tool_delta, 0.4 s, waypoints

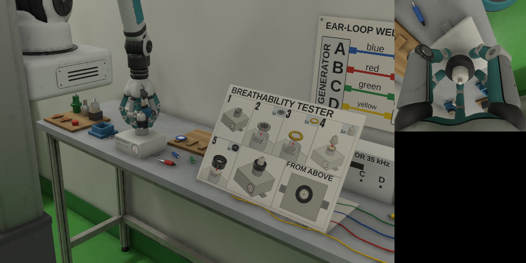R -186 520 1438, 0 100 0, -77 0 64, 65, tips 0 -41 147, 39 -13 147, 24 33 147, -24 33 147, -39 -12 147. Camera 624, 0 36 93, 100 0 0

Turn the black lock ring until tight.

R500500499500501404501t500500499i500500500m500500500r500500500l500500500
